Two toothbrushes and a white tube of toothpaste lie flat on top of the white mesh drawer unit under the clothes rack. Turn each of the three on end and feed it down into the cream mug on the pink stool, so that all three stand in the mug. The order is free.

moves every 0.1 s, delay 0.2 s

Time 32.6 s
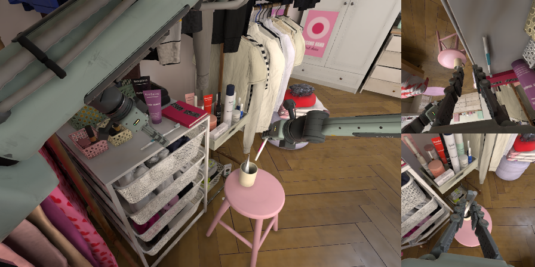C538 R558613388493569572598519492012e600525280 L464598367539586534433501574023e503496316 E526538

R499531515e484533509 L478500504496493505500
R498527511e489532504 L487501502498496503500
R498520508e490521503
R498512504e494512501
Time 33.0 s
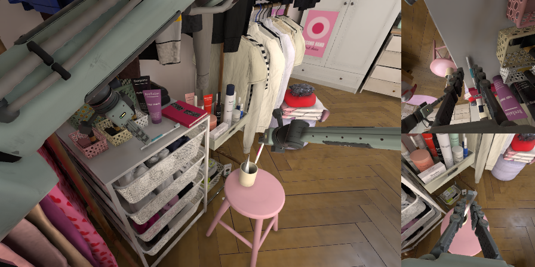C538 R559627396499570571599512490012e590538286 L451598369527591531424500565023e500497319 E526538

R499505501 L501500500
hold
hold
R500507499 L501505502
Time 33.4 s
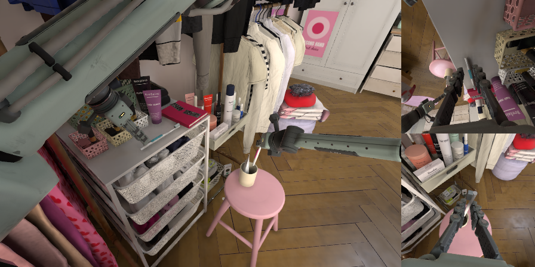C538 R558631398498570572599512490012e587544287 L451598369527591531424500565023e500497320 E526538

R499515499501501499500 L503509503
R498522500 L503512504
R499525500 L503511504
R500526499 L502509503
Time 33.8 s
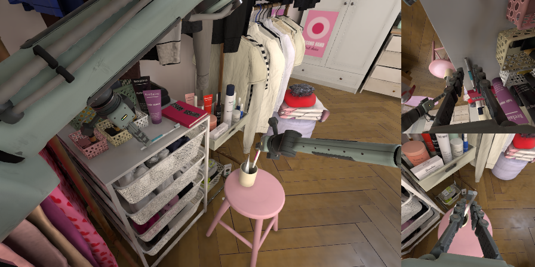C538 R558636398499569572599512490012e586547287 L452601370527591531424500565023e500499320 E526538

R500526499 L502507502
R500525500 L502507502
R499524500 L502506502500500500483
R500519500
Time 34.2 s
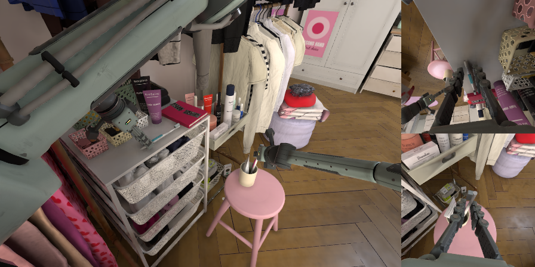C538 R558647398499569572599512490012e582556287 L453605371527591531424500565023e500501322 E526538

R500515500 L501504501
R501511500
R501508501 L501503501
R500508500 L499498499
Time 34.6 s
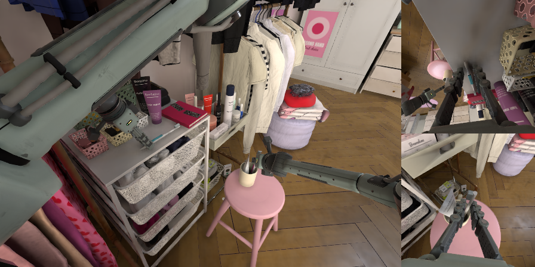C538 R558655398499569572599512490012e577563287 L453605372527591531424500565022e500502322 E526538

L498491496
L498483493
L499480491500500500496
L499484492
